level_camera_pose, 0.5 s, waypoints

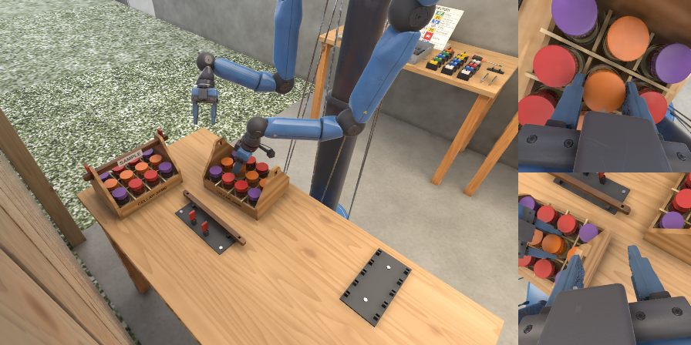R -203 684 998, -3 77 -64, -100 0 5, 57. L -69 831 905, -31 94 13, 39 0 92, 49. Base. Camera 1759, 1 69 72, 100 -1 0
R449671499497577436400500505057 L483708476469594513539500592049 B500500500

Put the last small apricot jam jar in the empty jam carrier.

L483712477468594513539500592064
